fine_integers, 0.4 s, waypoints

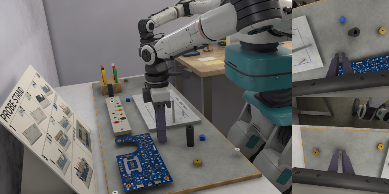R 408 -351 28, 0 0 -100, 0 100 0, 12. L 450 235 28, 0 0 -100, 0 100 0, 12. Base. Camera 550 1031 461, -7 -93 -35, -99 11 -9
40768,-35113,2776,4,31407,70,1225,45002,23458,2768,-30,31412,30,1221,0,0,0

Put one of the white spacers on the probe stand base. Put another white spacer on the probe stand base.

40364,-32884,5767,11,31420,58,0,44911,21328,5548,-31,31415,20,3,-6,-2,-5
